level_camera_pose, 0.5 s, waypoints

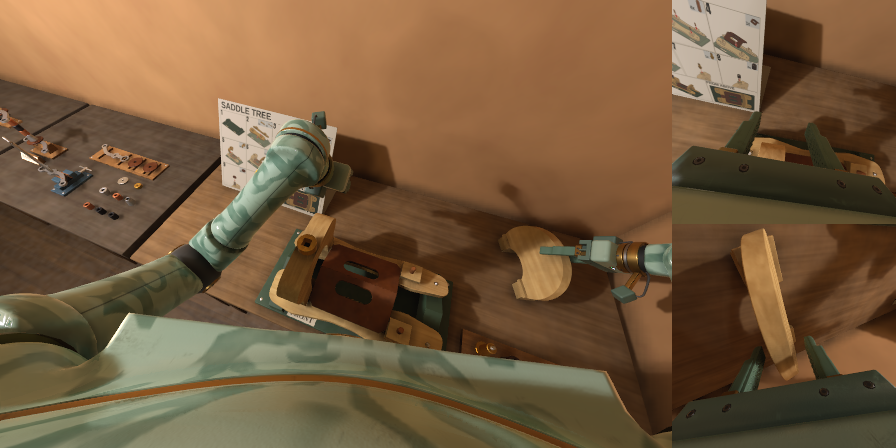R 579 542 258, -31 83 47, -91 -41 11, 55. L -9 384 368, 21 82 53, 93 1 -37, 62. Base. Camera 652, 0 84 55, 100 0 0
R645635315469583547409459511055 L498596342521582553593501463062 B500500500

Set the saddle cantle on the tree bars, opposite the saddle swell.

R643639315469583547409460511055 L498596342521582554593500464062
